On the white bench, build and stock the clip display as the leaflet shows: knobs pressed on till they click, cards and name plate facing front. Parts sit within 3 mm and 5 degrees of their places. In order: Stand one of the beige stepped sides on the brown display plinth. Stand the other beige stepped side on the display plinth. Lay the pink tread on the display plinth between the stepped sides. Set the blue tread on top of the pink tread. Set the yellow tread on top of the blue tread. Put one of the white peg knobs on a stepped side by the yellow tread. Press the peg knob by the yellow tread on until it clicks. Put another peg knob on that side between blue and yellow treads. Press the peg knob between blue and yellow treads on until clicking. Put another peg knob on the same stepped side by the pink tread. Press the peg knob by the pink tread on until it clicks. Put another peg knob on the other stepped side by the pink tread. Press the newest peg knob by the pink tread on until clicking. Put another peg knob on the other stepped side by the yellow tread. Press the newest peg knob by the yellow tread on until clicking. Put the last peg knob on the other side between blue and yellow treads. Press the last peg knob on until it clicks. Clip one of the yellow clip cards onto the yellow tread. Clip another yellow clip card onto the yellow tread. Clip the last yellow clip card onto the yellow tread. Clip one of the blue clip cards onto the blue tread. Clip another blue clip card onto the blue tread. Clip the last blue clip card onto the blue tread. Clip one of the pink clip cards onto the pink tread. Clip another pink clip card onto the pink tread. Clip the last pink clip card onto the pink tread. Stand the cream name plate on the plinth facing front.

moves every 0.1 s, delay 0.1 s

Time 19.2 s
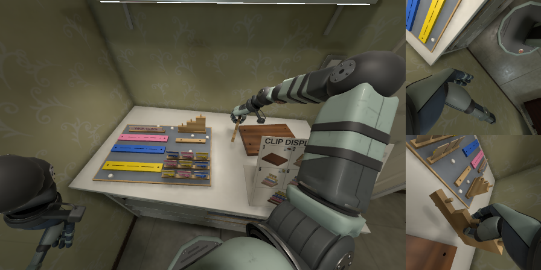C547 R550614381515597520404509527009t514531605i518553603m504552601r490564602e574529307 L421595250490555417527421445080t513510603i518411604m503410605r489410602e416510223 E474547

R530497503499482500500
R527497503499482500500
R524500501499484499500
R515508500499491499500
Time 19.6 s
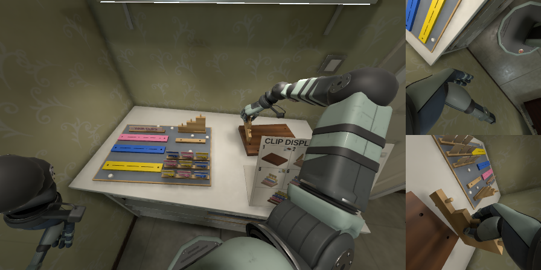C547 R562614383509597523400510500009t514531605i518553603m504552601r490564602e579537311 L421595250490555417527421445080t513510603i518411604m503410605r489410602e416510223 E474547

R505514499
R500510498500499500500
hold
hold
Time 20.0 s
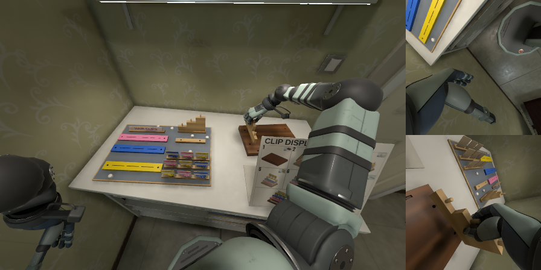C548 R565619383509597522401510493009t514531605i518553603m504552601r490564602e580540312 L421595250490555417527421445080t513510603i518411604m503410605r489410602e416510223 E474547

hold
hold
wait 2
R497498498
hold
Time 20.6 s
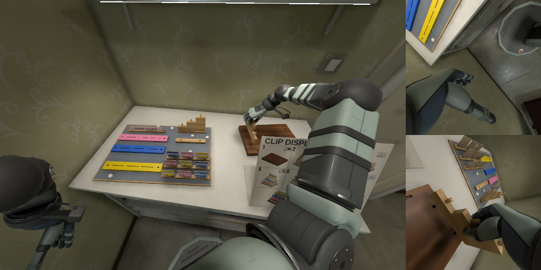C548 R565619383509597522401510494009t514531605i518553603m504552601r490564602e580540312 L421595250490555417527421445080t513510603i518411604m503410605r489410602e416510223 E474547

L499500498
hold
hold
R499505499
R499512500
